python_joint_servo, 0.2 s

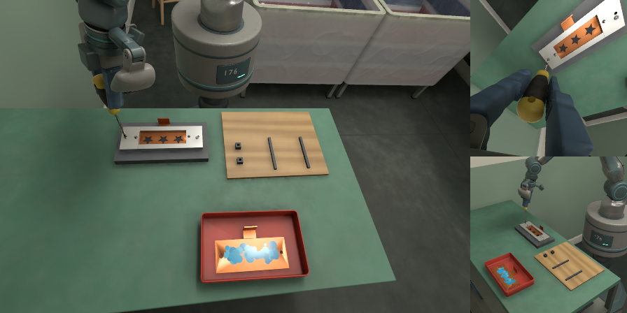R joints 49 24 105 -11 43 34, 375 -442 182, 1 -21 -98, 97 25 -5, 31. Torso joints 145. Base. Camera 818 -426 604, -41 33 -85, 47 88 11
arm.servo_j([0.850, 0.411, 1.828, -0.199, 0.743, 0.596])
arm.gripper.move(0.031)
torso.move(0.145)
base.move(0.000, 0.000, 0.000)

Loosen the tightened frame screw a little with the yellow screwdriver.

arm.servo_j([0.893, 0.385, 1.879, -0.076, 0.678, 0.025])
arm.gripper.move(0.000)
